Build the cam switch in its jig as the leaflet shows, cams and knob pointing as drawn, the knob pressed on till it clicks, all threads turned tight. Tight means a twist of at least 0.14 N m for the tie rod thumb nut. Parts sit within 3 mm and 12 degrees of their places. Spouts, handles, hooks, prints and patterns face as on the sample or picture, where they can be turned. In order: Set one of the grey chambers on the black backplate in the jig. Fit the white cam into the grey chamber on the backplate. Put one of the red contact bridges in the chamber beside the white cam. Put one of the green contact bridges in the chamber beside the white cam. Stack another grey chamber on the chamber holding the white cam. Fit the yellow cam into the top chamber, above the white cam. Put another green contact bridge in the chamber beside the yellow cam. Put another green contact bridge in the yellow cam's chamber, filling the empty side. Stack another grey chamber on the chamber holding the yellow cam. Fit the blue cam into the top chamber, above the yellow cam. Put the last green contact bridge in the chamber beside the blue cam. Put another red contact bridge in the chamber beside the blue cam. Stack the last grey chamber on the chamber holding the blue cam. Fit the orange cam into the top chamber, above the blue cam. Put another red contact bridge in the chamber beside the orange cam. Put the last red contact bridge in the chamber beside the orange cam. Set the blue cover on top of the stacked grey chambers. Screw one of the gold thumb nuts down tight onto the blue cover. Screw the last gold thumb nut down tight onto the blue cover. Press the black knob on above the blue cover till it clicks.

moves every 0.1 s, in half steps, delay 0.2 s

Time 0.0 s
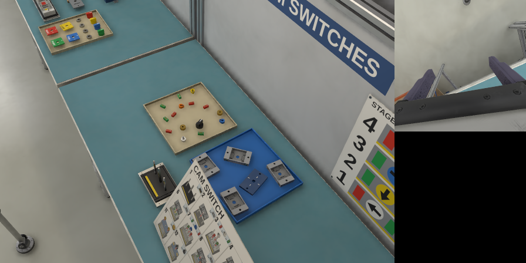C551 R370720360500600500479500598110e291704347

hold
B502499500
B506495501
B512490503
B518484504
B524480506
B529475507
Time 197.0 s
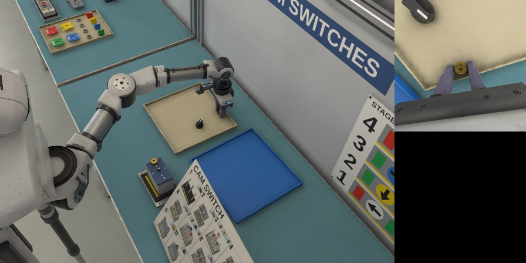C551 R519786510500600501463498593029e436721474

hold
hold
hold
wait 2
R501482498
R500462496499498502500
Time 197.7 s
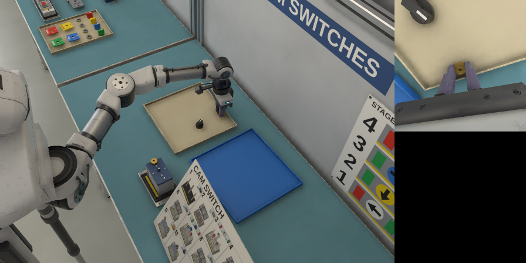C551 R519786510500600502463498593020e435721474

R488442480499488502500
R476436458500478500500
R462446433500464500500e437444507
R452464414498454499500e431446507
R449476405498450499500e430450503
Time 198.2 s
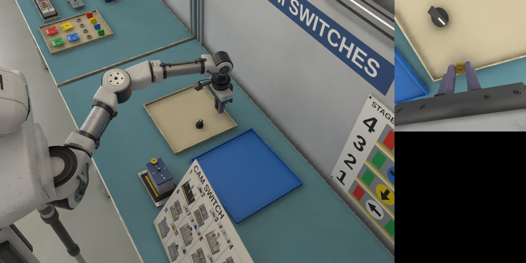C551 R516776505500600502455498589020e431715475

R448478404498448499500e435458500
R446478403497448501500e441480503
R446478403497448501500e441502507
R448480404497448501500e451502504
R449480405500448500500e455504504
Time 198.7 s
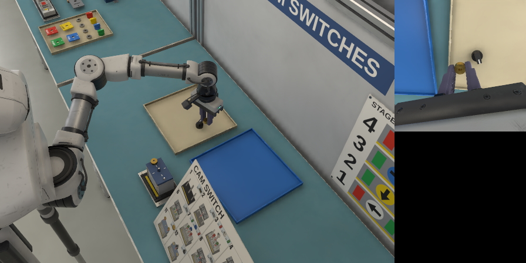C551 R504769482500600502421499562020e413703476

R448478404500448500500e463504502
R448478404497448501500e466496499
R448480404497448501500e474502500
R448480404497448501500e477496498
R448484404498448499500e484500498
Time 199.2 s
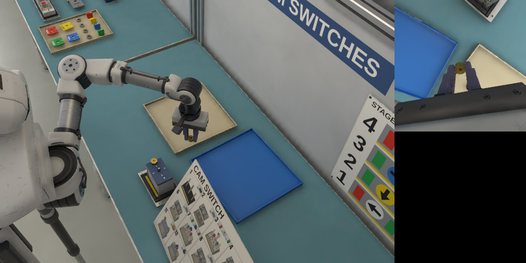C551 R491764459500600502403500524020e402703476

R448488402500448500500e494500500
R449498405497450501500
R453506413497454501500
R461508429498462499500
R472506450500472500500
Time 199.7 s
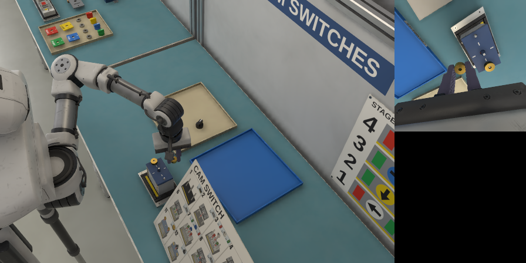C551 R478760433500600502403501478020e398702476

R487504473
R495502490497496501500
R501500498
hold
hold
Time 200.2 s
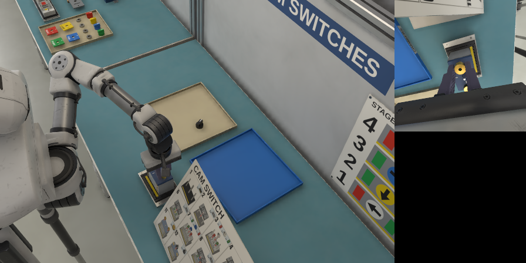C551 R470761420500600501411500454020e399698474

R500508500
R500514500501498498500
R500516500
R500514500
R500512500
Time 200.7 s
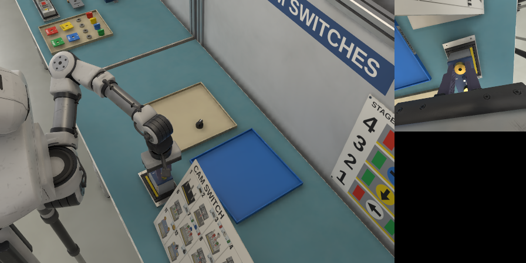C551 R471763420500600501411500454020e399698474

R500512500
hold
hold
hold
R501502498500546500500
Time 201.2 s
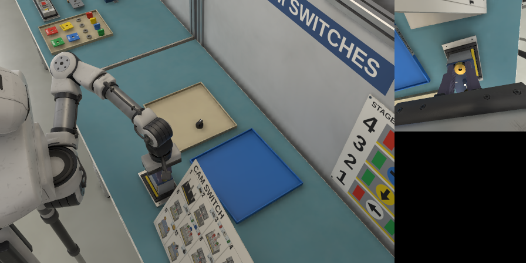C551 R471766420501600501412501453020e399699475

R500502500500594500500e512542513
R500502500500614500500
R500502500500616500500
R500502500500616500500e517552511
R500502500502616501500
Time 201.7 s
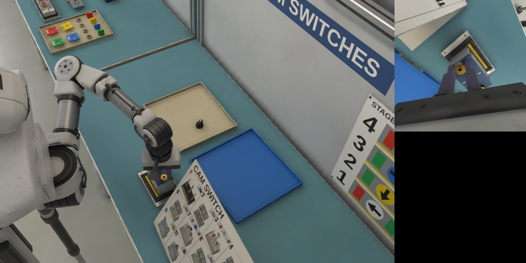C551 R471766420501600501400501504020e401706477

R500502500502616501500
R500502500500616500500e515546506
R500500500499616502500
R500500500500616500500e502508501
R500500500500614500500e500502500
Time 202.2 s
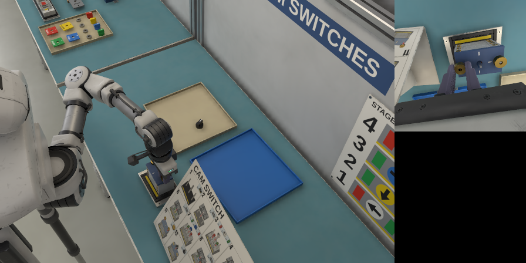C551 R471766420501600501454500589020e404719480

R500500500500614500500e498494499
R500500500500616500500e500500500
R500500500500616500500e502504501
R500500500500616500500e500498500
R500500500500614500500e502504501
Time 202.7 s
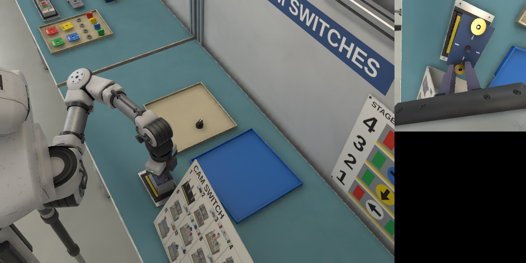C551 R471766420500600500554500584020e405721480

R500500500500614500500e501492498
R500500500500616500500e502504501
R500500500500616500500e500498500
R500500500500616500500e500498500
R500500500500616500500e502502501
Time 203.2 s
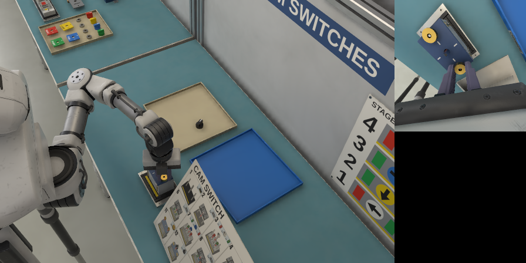C551 R471766420500600500600500496020e405722480

R500500500500616500500e500498500
R500500500500614500500e502504501
R500500500500608500508e496488499
R500500500500572500500e494482498
R500500500500530500500
